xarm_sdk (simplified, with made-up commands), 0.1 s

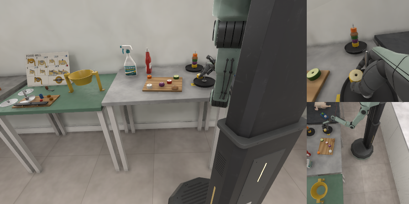R 666 -273 65, 41 49 -76, 76 -65 0, 25, tips 18 26 148, 21 87 150, 8 53 82, -13 48 73. Base. Camera -408 429 620, 81 -21 -54, -30 -95 -7
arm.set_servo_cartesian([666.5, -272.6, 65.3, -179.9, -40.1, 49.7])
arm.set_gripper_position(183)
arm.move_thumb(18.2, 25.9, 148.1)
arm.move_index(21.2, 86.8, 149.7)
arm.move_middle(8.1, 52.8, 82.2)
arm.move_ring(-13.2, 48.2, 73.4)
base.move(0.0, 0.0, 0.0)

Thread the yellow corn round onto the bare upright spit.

arm.set_servo_cartesian([667.5, -272.5, 104.2, -179.8, -40.2, 49.8])
arm.set_gripper_position(73)
arm.move_thumb(22.9, 60.1, 138.2)
arm.move_index(25.5, 53.6, 139.4)
arm.move_middle(8.1, 52.8, 79.6)
arm.move_ring(-13.2, 49.4, 71.2)
